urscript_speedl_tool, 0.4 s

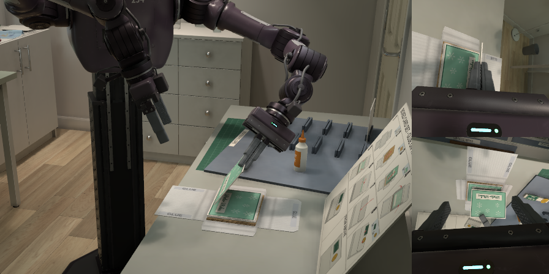R -85 398 1102, 39 92 1, -2 0 100, 110. L 96 481 1102, -57 68 -46, -81 -57 16, 1. Base. Camera 600, 1 36 93, 100 -2 0

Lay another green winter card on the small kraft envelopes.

speedl(in_tool([0.000, 0.001, -0.001, 0.00, 0.00, 0.00]), a=5) # right
rq_move(0) # right
speedl(in_tool([0.016, 0.008, 0.023, 0.00, 0.00, 0.00]), a=5) # left
rq_move(255) # left
set_base([0.000, 0.000, 0.000])
